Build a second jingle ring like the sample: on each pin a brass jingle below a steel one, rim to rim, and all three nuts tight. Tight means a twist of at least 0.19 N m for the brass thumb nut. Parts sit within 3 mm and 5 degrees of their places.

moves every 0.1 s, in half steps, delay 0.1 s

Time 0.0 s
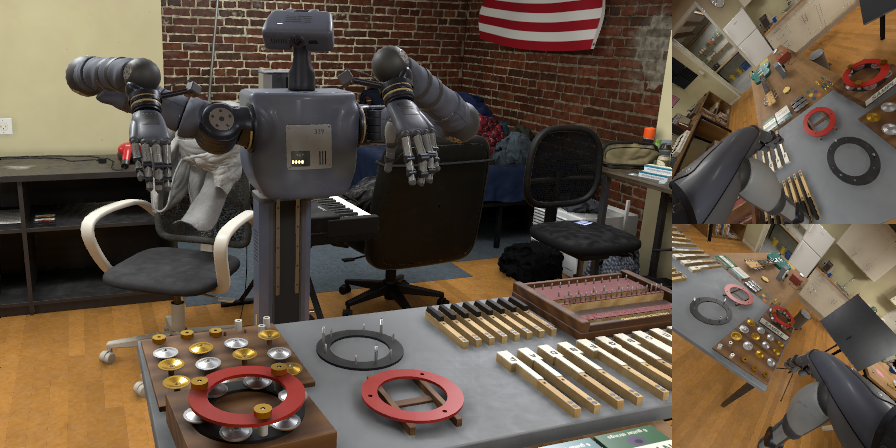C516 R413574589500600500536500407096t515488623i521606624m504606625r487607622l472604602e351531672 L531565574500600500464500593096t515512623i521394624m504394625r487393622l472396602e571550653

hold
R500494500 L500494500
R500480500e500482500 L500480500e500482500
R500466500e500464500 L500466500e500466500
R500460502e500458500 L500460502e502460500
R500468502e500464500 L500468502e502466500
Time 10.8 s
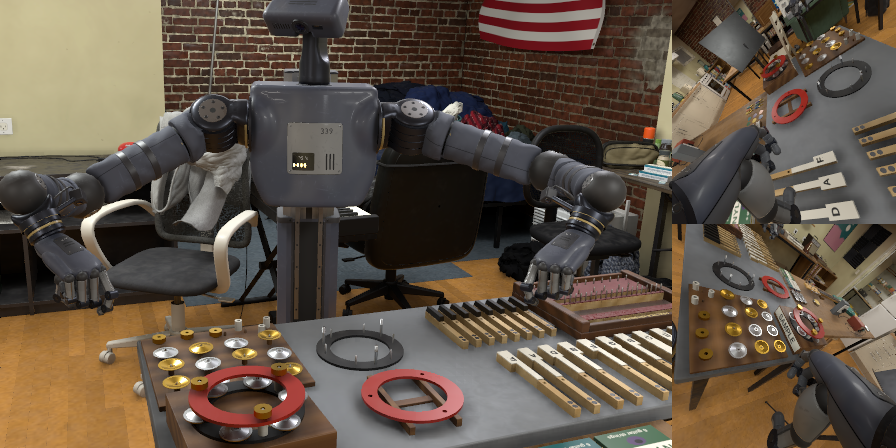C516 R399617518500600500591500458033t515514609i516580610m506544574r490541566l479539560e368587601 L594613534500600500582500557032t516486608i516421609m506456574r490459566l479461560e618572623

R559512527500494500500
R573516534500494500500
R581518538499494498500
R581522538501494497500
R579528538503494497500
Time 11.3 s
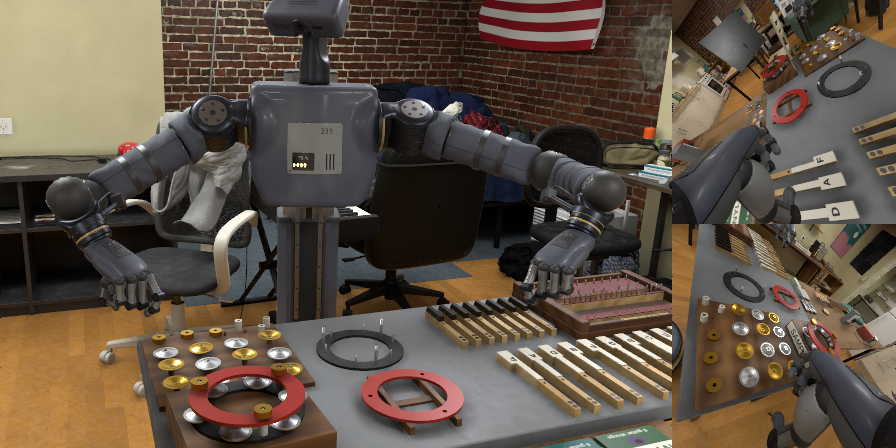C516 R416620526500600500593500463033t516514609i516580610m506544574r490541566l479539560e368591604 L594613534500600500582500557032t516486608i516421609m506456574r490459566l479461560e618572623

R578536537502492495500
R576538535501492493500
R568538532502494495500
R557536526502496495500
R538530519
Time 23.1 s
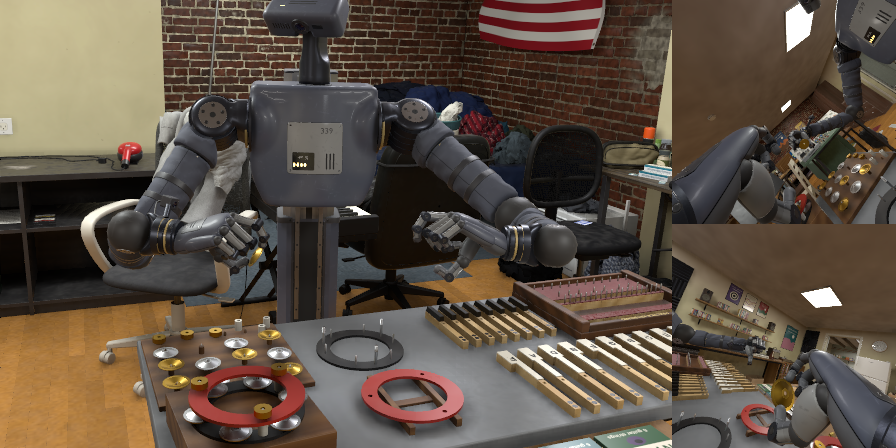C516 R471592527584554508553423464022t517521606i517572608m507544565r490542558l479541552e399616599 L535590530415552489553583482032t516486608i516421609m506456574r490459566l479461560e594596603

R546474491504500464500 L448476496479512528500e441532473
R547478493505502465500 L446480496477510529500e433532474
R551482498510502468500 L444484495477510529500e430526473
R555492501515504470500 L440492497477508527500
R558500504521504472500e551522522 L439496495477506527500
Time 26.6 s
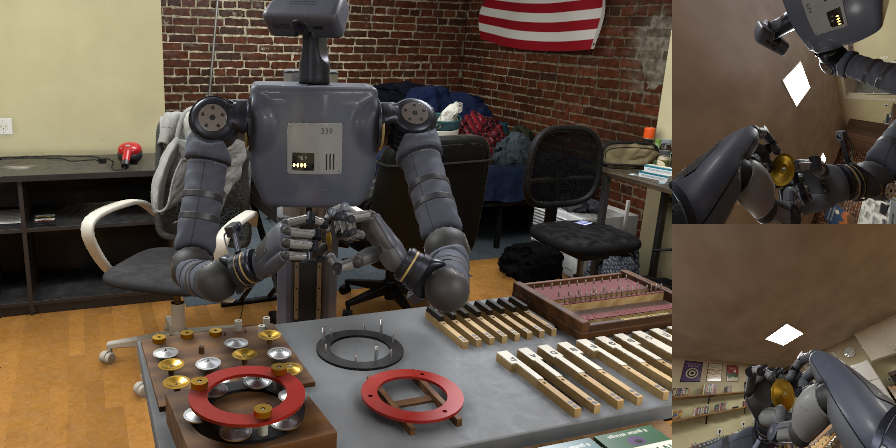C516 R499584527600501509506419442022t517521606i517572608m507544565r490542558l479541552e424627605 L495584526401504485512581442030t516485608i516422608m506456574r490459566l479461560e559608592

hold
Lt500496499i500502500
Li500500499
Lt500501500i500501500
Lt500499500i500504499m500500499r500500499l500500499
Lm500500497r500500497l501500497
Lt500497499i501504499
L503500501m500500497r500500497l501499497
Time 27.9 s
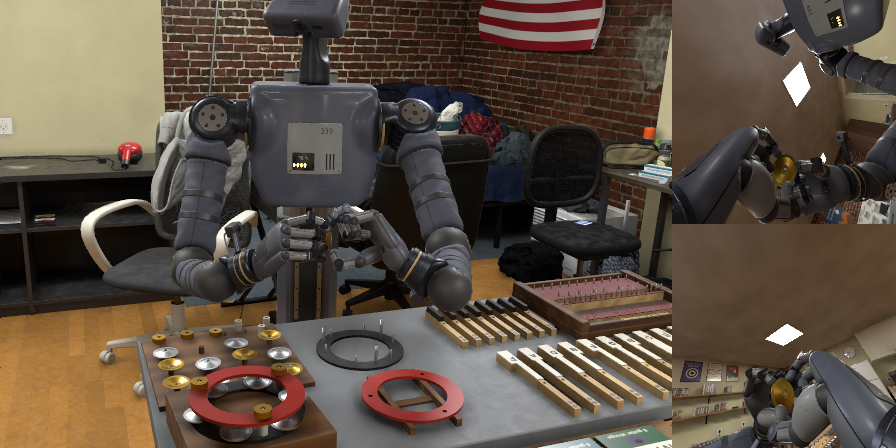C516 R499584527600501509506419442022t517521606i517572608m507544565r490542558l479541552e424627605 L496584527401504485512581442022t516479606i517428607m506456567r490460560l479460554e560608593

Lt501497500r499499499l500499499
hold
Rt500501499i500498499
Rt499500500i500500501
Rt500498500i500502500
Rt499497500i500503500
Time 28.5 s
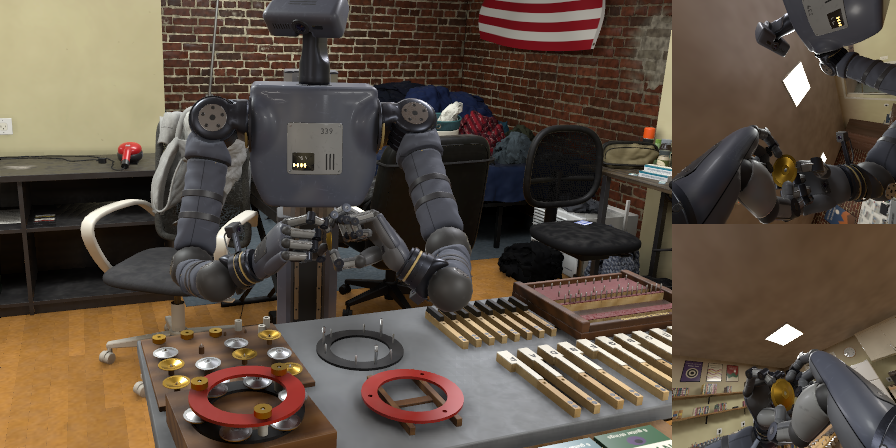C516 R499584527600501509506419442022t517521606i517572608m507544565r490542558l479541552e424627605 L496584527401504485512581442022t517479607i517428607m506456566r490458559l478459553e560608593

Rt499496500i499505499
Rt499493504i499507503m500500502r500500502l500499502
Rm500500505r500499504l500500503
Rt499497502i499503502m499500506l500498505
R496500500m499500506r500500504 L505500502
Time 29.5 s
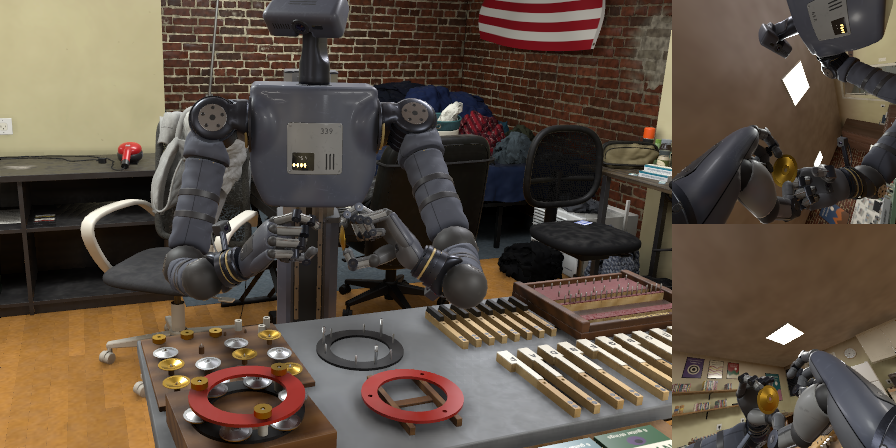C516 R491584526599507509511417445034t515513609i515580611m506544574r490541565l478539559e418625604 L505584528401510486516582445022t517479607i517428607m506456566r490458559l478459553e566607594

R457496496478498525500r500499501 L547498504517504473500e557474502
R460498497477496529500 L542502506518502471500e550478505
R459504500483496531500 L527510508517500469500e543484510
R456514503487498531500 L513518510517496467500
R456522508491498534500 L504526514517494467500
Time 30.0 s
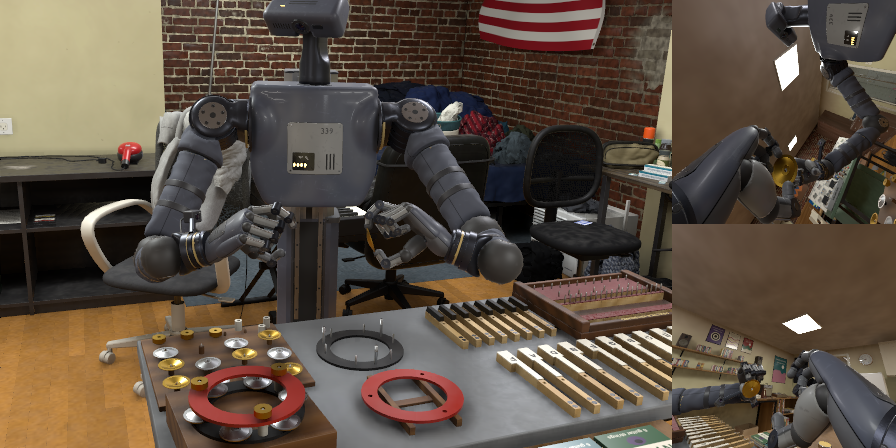C516 R479586526594535508535415461034t515513609i515580611m506544574r490540566l479539560e403618599 L514587530408539490539582459022t517479607i517428607m506456566r490458559l478459553e579602596

R456526510494498537500 L502528514515492468500
R458528509496500536500 L501528513515492468500
R458530509498500536500e441464503 L499528513515492468500
R456530510497500538500 L499528513515492468500
R457530512497500538500 L497528514515492468500
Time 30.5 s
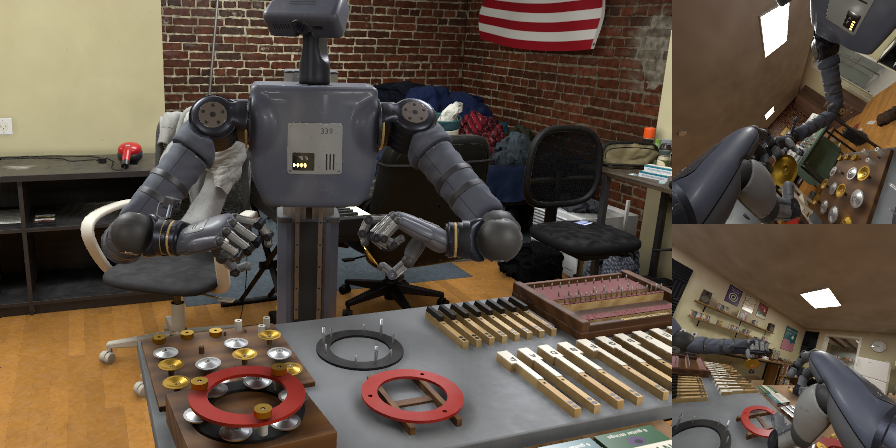C516 R467595528576565506563431464034t515513609i515580611m506544574r490540566l479539560e387608600 L515596533426566492566571474022t517479607i517428607m506456566r490458559l478459553e588599600

R462530512498500536500 L493530514514490466500
R464532513498502536500 L488532514512490467500
R467530514498502538500 L480534515510488468500e520480502
R471530514498504538500 L472536516508486468500
R475530517498506538500 L466540517506486467500
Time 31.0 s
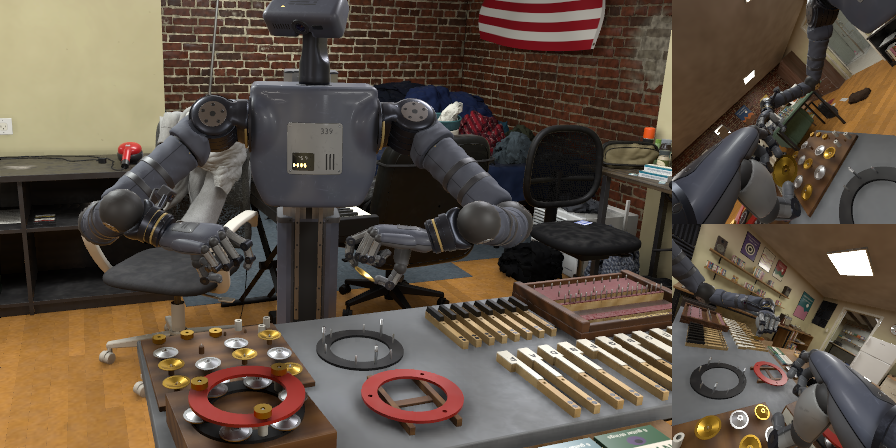C516 R456605532549587504582456464034t515513609i515580611m506544574r490540566l479539560e376600601 L511606537451587494587549489022t517479607i517428607m506456566r490458559l478459553e593595600

R477530518498506538500 L464540517506486467500
R477530516498506538500 L464540517506486467500
R477532516498504538500 L465540515506486467500
R479532517500504535500 L463542516508486466500
R479530517499506533500 L464542517508486468500
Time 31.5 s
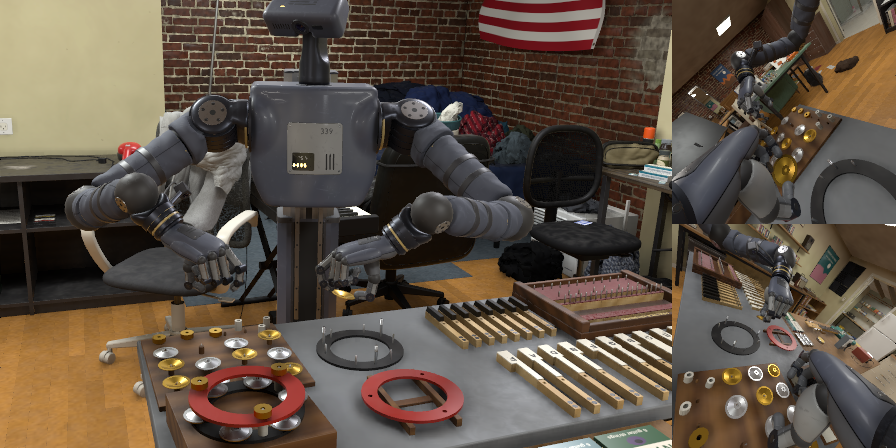C516 R449613536519598501590483460034t515513609i515580611m506544574r490540566l479539560e371594602 L503617541478597495597522502022t517479607i517428607m506456566r490458559l478459553e592592597

R482526514499504529500 L469546515505488472500
R487516510500502520500 L476552510502490480500
R493508505498502512500 L485556506501494487500
L495560504
R500500500 L499552503
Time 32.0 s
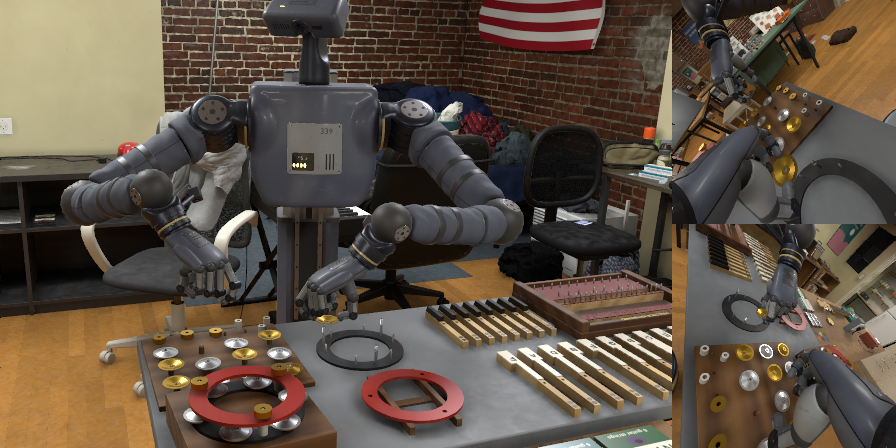C516 R445619539500600500590500457034t515513609i515580611m506544574r490540566l479539560e370591602 L498631544499600498599502512022t517479607i517428607m506456566r490458559l478459553e585592593

L500538500500500500500
L500522500
hold
hold
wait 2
L500500500
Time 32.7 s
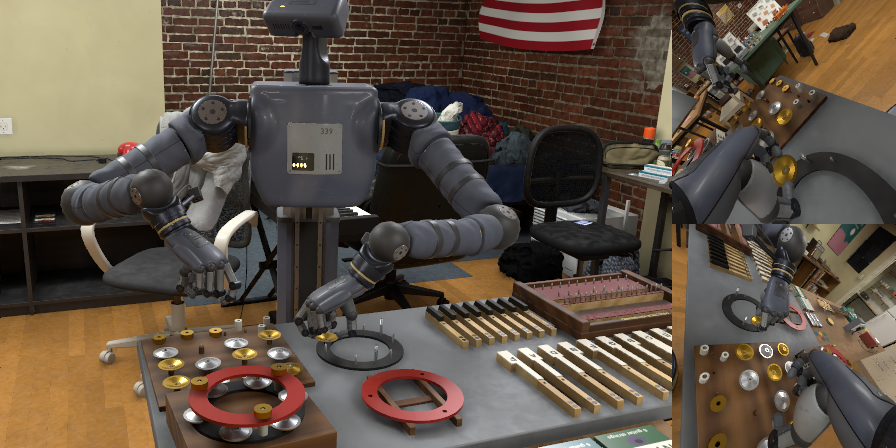C516 R445618538500600500590500457034t515513609i515580611m506544574r490540566l479539560e370591602 L498639544499600498599501512022t517479607i517428607m506456566r490458559l478459553e584596594

L499502498
L499504498499500498500
L499508498498500496500
L499512498
L499516498497498499500
L500518500
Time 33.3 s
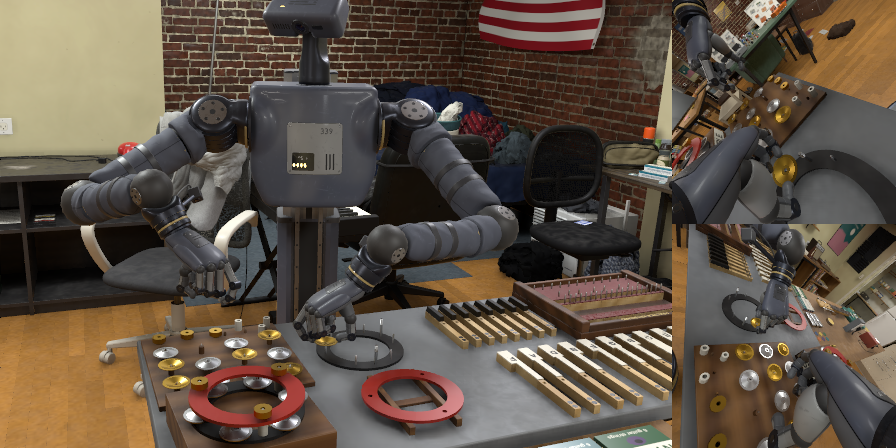C516 R445619538500600500590500457034t515513609i515580611m506544574r490540566l479539560e370591602 L497641544500600497599500512022t517479607i517428607m506456566r490458559l478459553e583596594

L501520502
L500516500
L500510500
hold
hold
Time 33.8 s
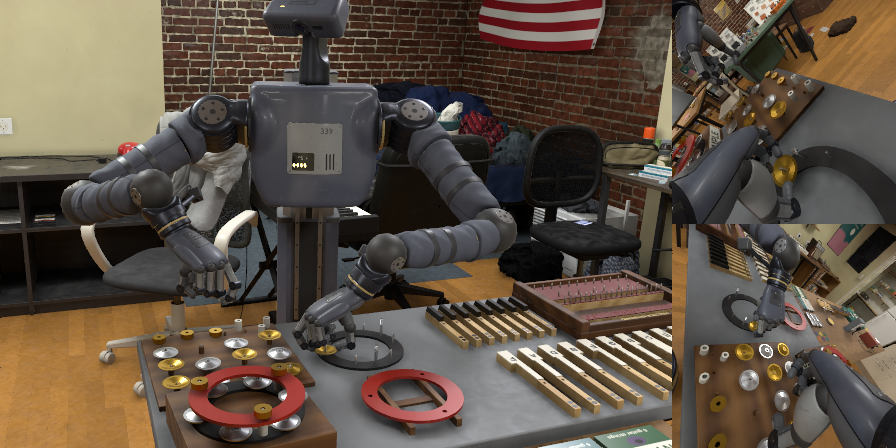C516 R445619538500600500590500457034t515513609i515580611m506544574r490540566l479539560e370591602 L497645544501600496599500512022t517479607i517428607m506456566r490458559l478459553e583598595

Lt500496499i500503500
hold
Ri500499500 Lt500497499i500502500
Ri500499499 Lt500499500i500501500
Lt500501500i500500499
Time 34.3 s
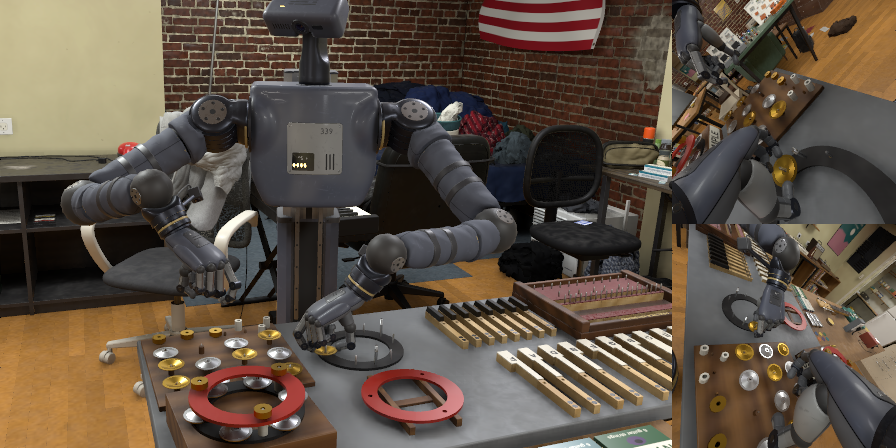C516 R445619538500600500590500457033t515513609i515580611m506544574r490540566l479539560e370591602 L497645544501600496599500512022t517479607i517428608m506456566r490458559l478459553e583598595

Rt501501499 Lt500503500i500498499
Lt499504500i500496499
Lt499505501i499494500m500500501r500500501l500500501
Lm500500504r500501503l501502503
Lt500502500m500500506r501502503l500501504
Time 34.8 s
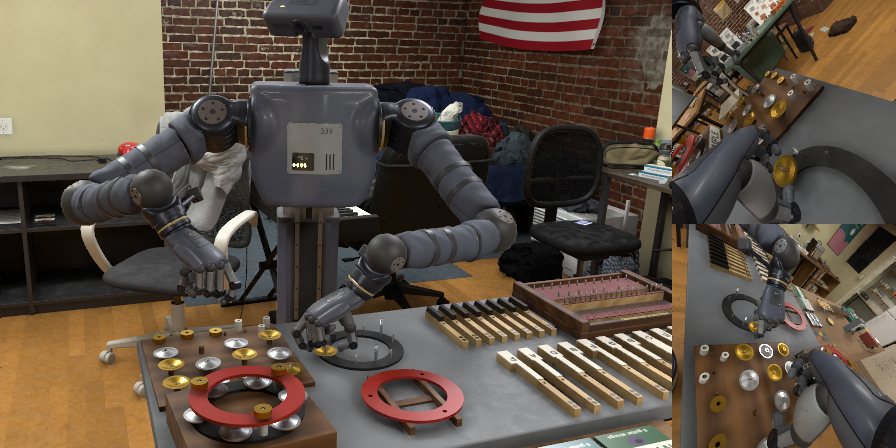C516 R445619538500600500590500457032t516514609i515579610m506544574r490540566l479539560e370591602 L497645544501600496599500513029t516484607i516423607m506456566r490459559l478459554e583598595

R502500499 L500498500m500500506r500502503l500500503
R513502495500498500500 L500488500m500500504r500501503l500500502
R528506488500496500500 L500472500l500500502
R549510477501494502500 L504452498m500500501r500500502e510474487
R567514468500490500500 L511438500m500500501l501500501
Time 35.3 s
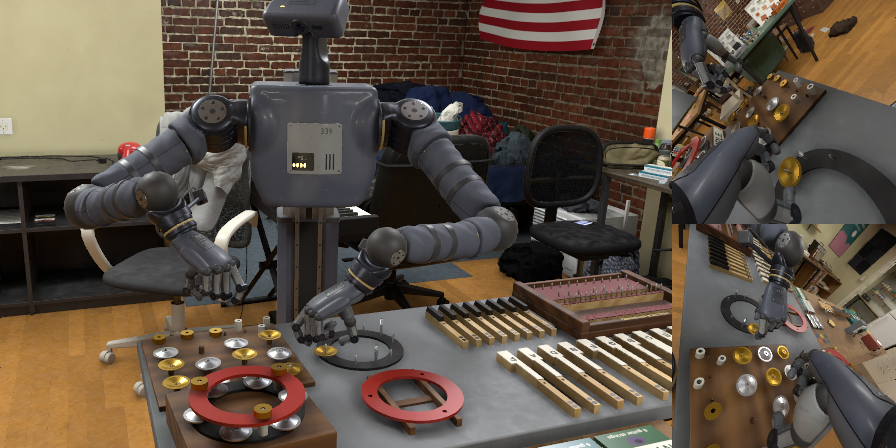C516 R451620536500600500592500460032t516514608i515579610m506544574r490540566l479539560e375593597 L497639544501600496599500513031t516485607i516422607m506456574r490461564l478460558e584595594

R579518460501490497500 L530438498502496499500r500499501
R584524458501490497500 L550446494502492499500r500499501l501501501
R582530459500488496500 L572460491503490501500r500499501
R579534460502488495500 L589470491503488501500
R570538466504490494500 L596474490503486501500
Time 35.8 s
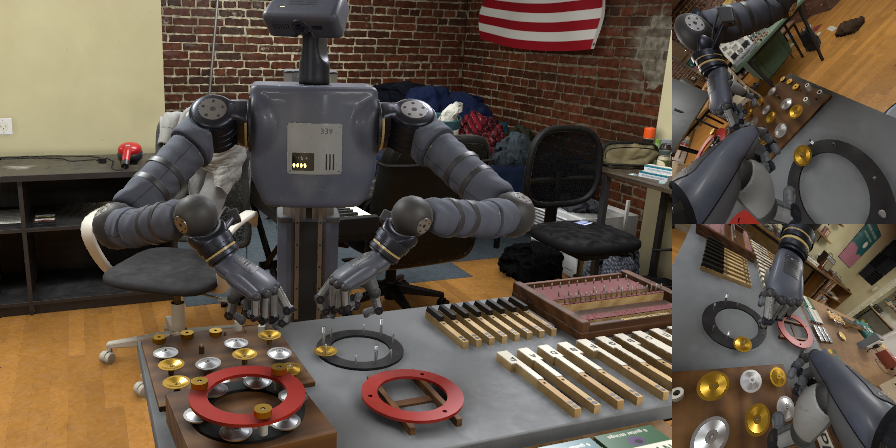C516 R473627525503600502595498470032t516514608i515579610m506544574r490540566l479539560e395599583 L513626542501600497598500520031t516485607i516422607m506456574r490460566l479461560e595588598

R557536471501492493500 L598476489503486501500
R537530480500496496500 L598476491503486501500
R520520490 L598476491502486499500
R507510497499500498500 L598478489502486499500
L598480489503486501500e537470536
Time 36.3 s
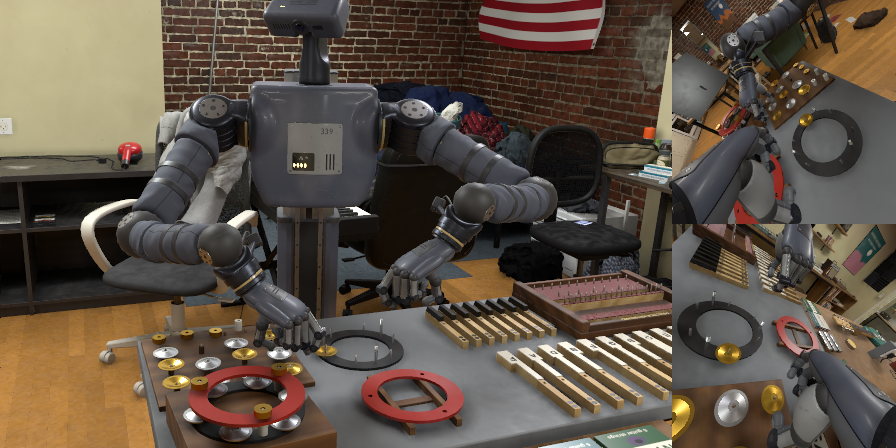C516 R482634520506600504596496474032t516514608i515579610m506544574r490540566l479539560e404601580 L538620540500600499595500532031t516485607i516422607m506456574r490460566l479461560e606583607

L598484491502486499500
L599486489500486500500
L599490489500486500500
L600492490500484500500
L600492490500484500500
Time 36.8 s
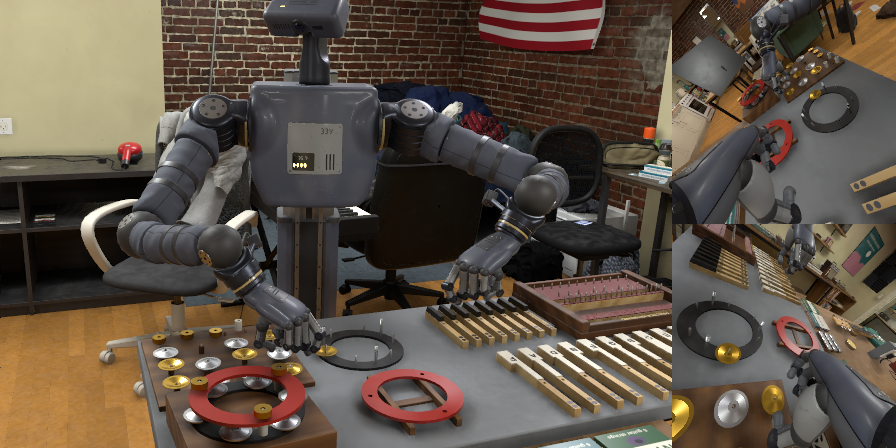C516 R482634520506600504596495474032t516514608i515579610m506544574r490540566l479539560e405601580 L568616536499600500589501546031t516485607i516422607m506456574r490460566l479461560e615576619

L599492489501486497500
L594492491501488497500
L585492490500488500500
L564494493500490500500
L542496496499494498500
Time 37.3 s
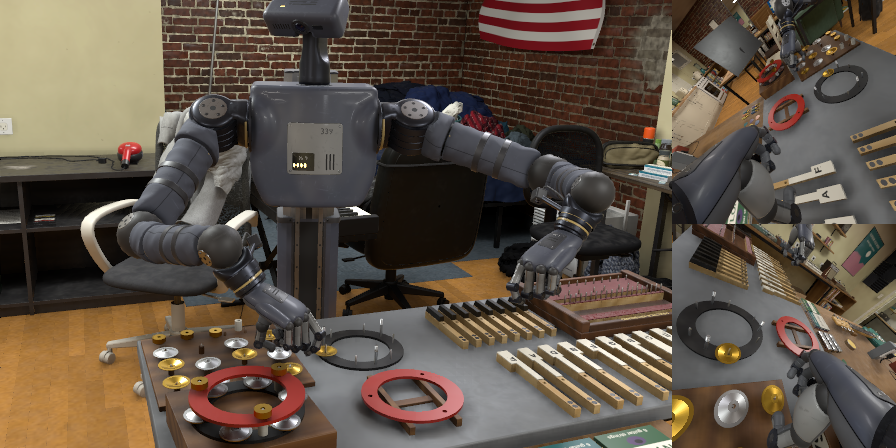C516 R482634520506600504596495474032t516514608i515579610m506544574r490540566l479539560e405601580 L591614534499600500583500556031t516485607i516422607m506456574r490460566l479461560e618574623

L519498499
L504498500
hold
hold
R500504500
R500510500
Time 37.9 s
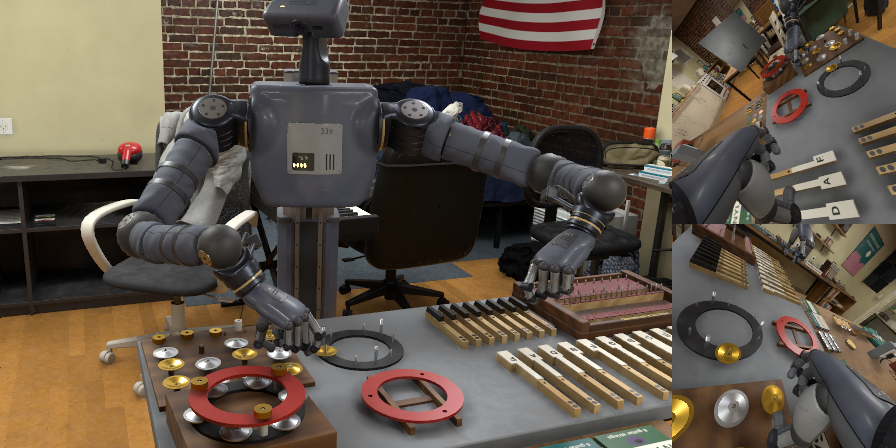C516 R482634520506600504596495474032t516514608i515579610m506544574r490540566l479539560e405601580 L594613534500600500582500557031t516485607i516422607m506456574r490460566l479461560e618573623

R501520502502498499500
R501526502
R500528500
R500526500
R500520500
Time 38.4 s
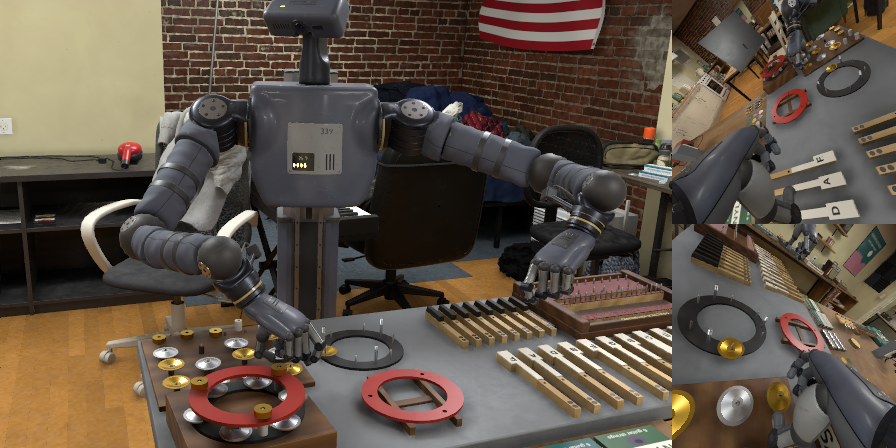C516 R482640520506600505597495475032t516514608i515579610m506544574r490540566l479539560e405603581 L594613534500600500582500557031t516485607i516422607m506456574r490460566l479461560e618573623

R500512500
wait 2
R500500500
hold
Rt501504498i501496498
R498500501t501505498
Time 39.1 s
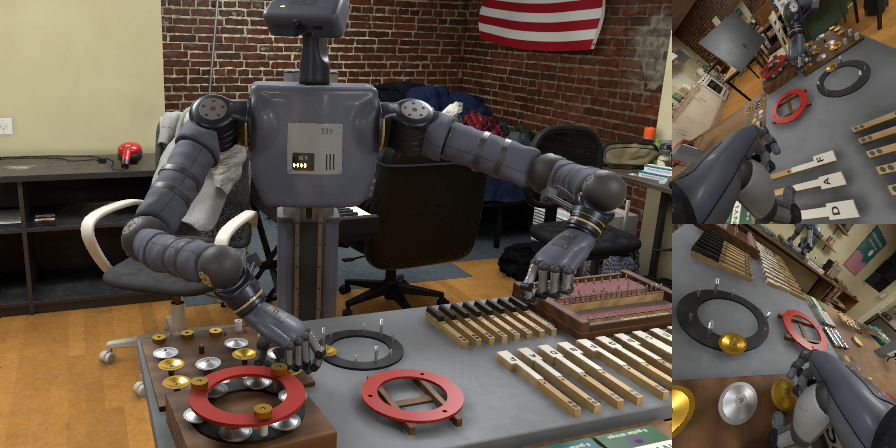C516 R482643520506600505597495475031t516515608i516578609m506544574r490540566l479539560e406604582 L594613534500600500582500557031t516485607i516422607m506456574r490460566l479461560e618573623

Ri501496498
Rt501505499i501495499
Rt500504500i500495500
hold
Rt499500500i500499500
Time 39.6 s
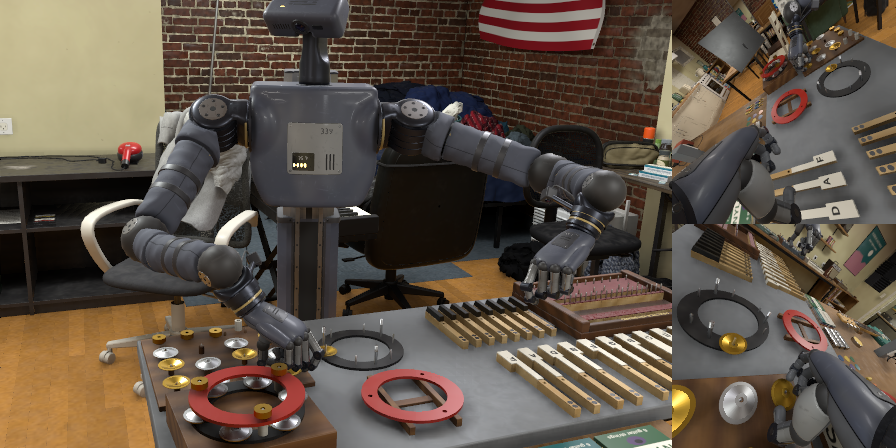C516 R482642520507600505597495475023t517520607i516573608m506544574r490540566l479539560e406604582 L594613534500600500582500557031t516485607i516422607m506456574r490460566l479461560e618573623

Rt500502499i501497498m500500497r500500497l500500498
hold
Rt500503499i500496498m500500497r500500497l500500497
R500498500t500504499i500495499m500500497r500500497
Rm500500497l501501498
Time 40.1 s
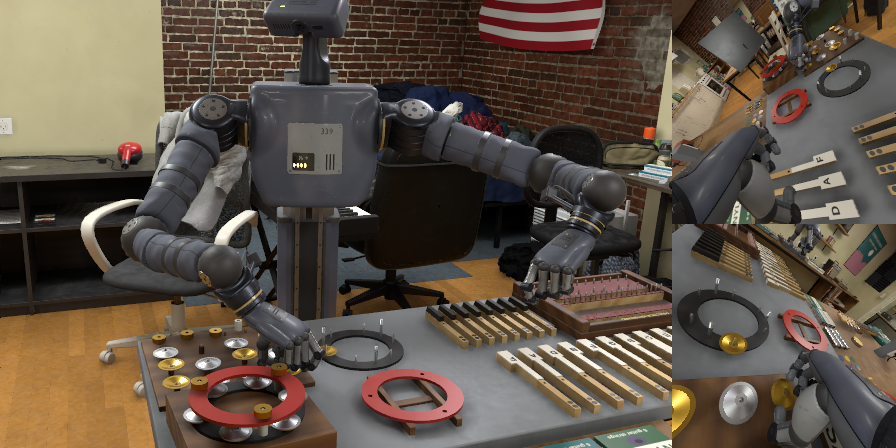C516 R482643520506600505597495475023t517521606i517573607m506544570r490540562l479539557e406604582 L594613534500600500582500557031t516485607i516422607m506456574r490460566l479461560e618573623

R500496500m500500497r500500497l501501498
hold
Rm500500497r500501497l500500498
hold
Rm500500497l500500498
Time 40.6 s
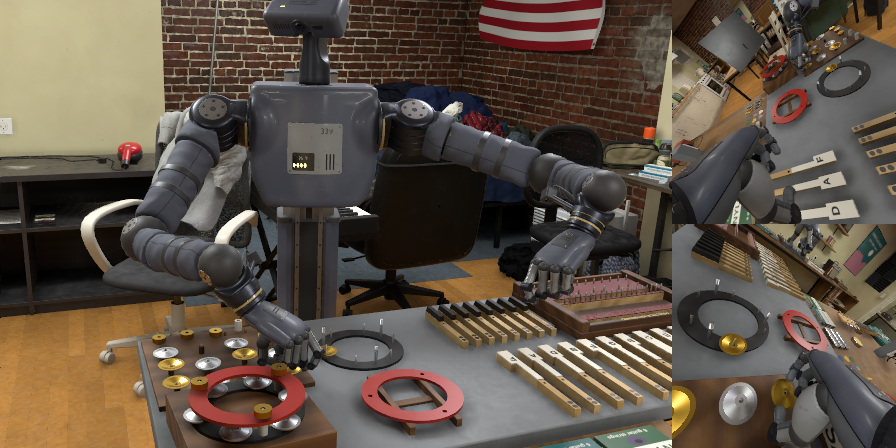C516 R482642520506600505597495475023t517521606i516573608m506544566r491541558l479540553e406604582 L594613534500600500582500557031t516485607i516422607m506456574r490460566l479461560e618573623

R500496500 L497500499501500502500t500501501i500499501
R500486500m500501498r499501499l500501499 L491496499500502504500
R498470501 L480492500498506510500i500499501
R498448501502500499500 L465488500494512518500e498502496
R498430501501500497500 L452486499492518523500
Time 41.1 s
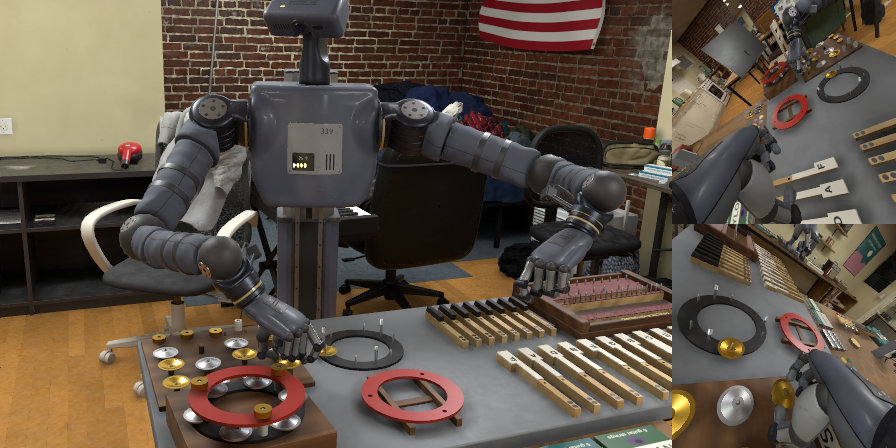C516 R482637520506600505597495474022t517521606i517572607m506545563r490542557l478541552e405603581 L591612533494600499584505554032t516486608i516420609m506456574r490460566l479461560e618574623

R494424500502502488500 L445482497489520526500
R488430503502502480500 L440482497490520528500
R483438505501504471500 L438480498491522530500
R479444507503506466500m500500501r500501500 L438480496491522530500
R476446506504506464500e468510527 L439482495491522530500
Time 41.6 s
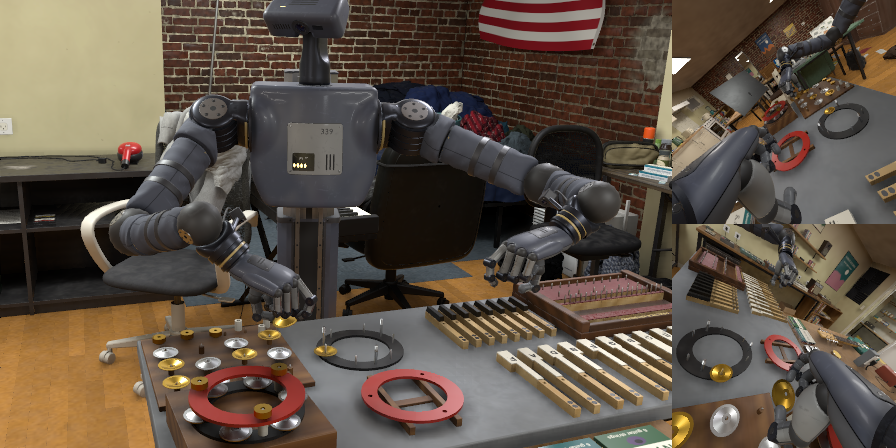C516 R479617521527596506593476471022t517521606i517572607m506545563r490542557l478541552e399601583 L572606532466594493588535533032t516486608i516420609m506456574r490460566l479461560e614580618

R478448505503504462500 L440484497491522530500
R478448505502506462500 L439482495489520531500
R481450506502506462500 L439482495488520529500
R487454505503504462500 L442480496488520529500
R494458507503502462500 L443478498486518528500e473522477
